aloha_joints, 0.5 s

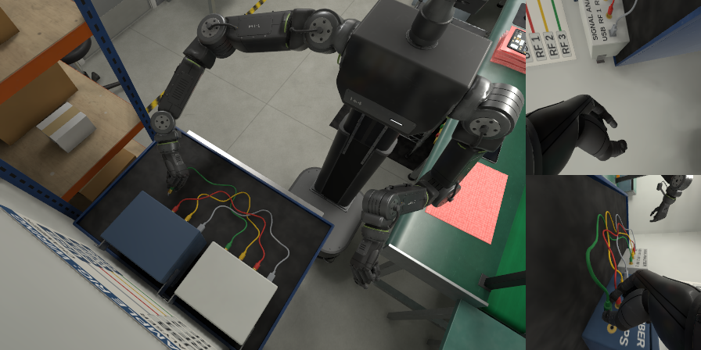R joints 40 70 -64 76 144 -38 -144, 543 -410 62, 69 -2 -72, 3 100 1, 2, tips 12 28 104, 17 48 106, 5 38 52, -8 36 47, -18 35 43. L joints 0 12 -25 129 -35 -80 -22, 466 208 135, 35 74 -57, -91 42 0, 13, tips 13 -21 104, 12 -57 106, 5 -36 62, -8 -33 56, -18 -33 49. Torso joints 915. Base. Camera 714 20 958, -37 -23 -90, -57 82 3
[-0.001, 0.210, -0.444, 2.248, -0.618, -1.389, -0.388, 0.16, 0.013, -0.021, 0.104, 0.012, -0.057, 0.106, 0.005, -0.036, 0.062, -0.008, -0.033, 0.056, -0.018, -0.033, 0.049, 0.702, 1.229, -1.119, 1.319, 2.516, -0.659, -2.509, 0.03, 0.012, 0.028, 0.104, 0.017, 0.048, 0.106, 0.005, 0.038, 0.052, -0.008, 0.036, 0.047, -0.018, 0.035, 0.043, 0.915, 0.000, 0.000, 0.000]

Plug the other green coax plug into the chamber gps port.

[-0.002, 0.210, -0.444, 2.248, -0.619, -1.389, -0.388, 0.16, 0.013, -0.021, 0.104, 0.012, -0.057, 0.105, 0.005, -0.036, 0.062, -0.008, -0.033, 0.056, -0.018, -0.033, 0.049, 0.580, 1.133, -0.913, 1.196, 2.516, -0.763, -2.714, 0.00, 0.014, 0.036, 0.102, 0.014, 0.040, 0.103, 0.005, 0.038, 0.053, -0.008, 0.036, 0.047, -0.018, 0.034, 0.043, 0.915, 0.000, 0.000, 0.000]
